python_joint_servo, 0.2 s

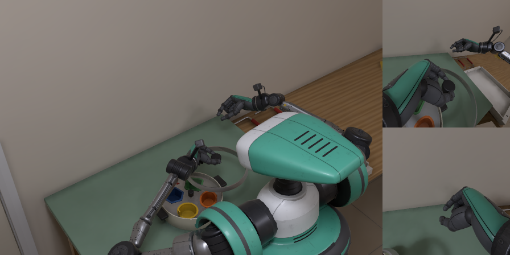R joints 45 59 -35 89 -82 38 -146, 622 -244 999, 16 83 -53, 98 -19 1, 5, tips 15 32 124, 16 62 126, 6 43 74, -10 40 66, -21 39 60. L joints 57 45 -58 123 62 -43 74, 433 -62 1025, -21 -79 -57, -97 25 0, 17, tips 16 -24 124, 15 -68 125, 7 -45 63, -10 -42 57, -22 -41 51. Torso joints 257. Base. Camera -604 763 2286, 62 -44 -65, -59 -81 -2
right.servo_j([0.786, 1.022, -0.613, 1.551, -1.435, 0.656, -2.556])
right.gripper.move(0.005)
right.move_thumb(0.015, 0.032, 0.124)
right.move_index(0.016, 0.062, 0.126)
right.move_middle(0.006, 0.043, 0.074)
right.move_ring(-0.010, 0.040, 0.066)
right.move_little(-0.021, 0.039, 0.060)
left.servo_j([0.991, 0.789, -1.008, 2.149, 1.074, -0.750, 1.294])
left.gripper.move(0.017)
left.move_thumb(0.016, -0.024, 0.124)
left.move_index(0.015, -0.068, 0.125)
left.move_middle(0.007, -0.045, 0.063)
left.move_ring(-0.010, -0.042, 0.057)
left.move_little(-0.022, -0.041, 0.051)
torso.move(0.257)
base.move(0.000, 0.000, 0.000)

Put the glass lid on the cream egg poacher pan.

right.servo_j([0.784, 1.023, -0.612, 1.551, -1.434, 0.654, -2.557])
right.move_middle(0.006, 0.043, 0.073)
left.servo_j([0.957, 0.982, -0.963, 2.194, 1.289, -0.667, 1.126])
left.gripper.move(0.002)
left.move_thumb(0.019, -0.047, 0.118)
left.move_index(0.019, -0.045, 0.118)
left.move_ring(-0.010, -0.043, 0.056)
left.move_little(-0.022, -0.042, 0.051)
